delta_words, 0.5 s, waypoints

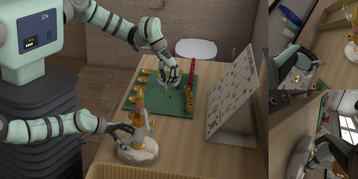R 1 782 1038, 74 59 -32, 45 -8 89, 79, tips 3 -6 103, 13 87 104, 3 85 105. L 136 584 1147, 1 100 4, -79 -1 61, 6, tips 13 -29 104, 20 -47 106, 5 -48 105. Base. Camera 818, 1 48 88, 100 -2 0

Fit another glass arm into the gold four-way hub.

R down 7 near 2 tipleft 1 close 1t510500501i505498501m500500500 L left 62 up 30 near 108 tipaway 1 cw 31 close 6t501489496i499506498m500505498 B500500500
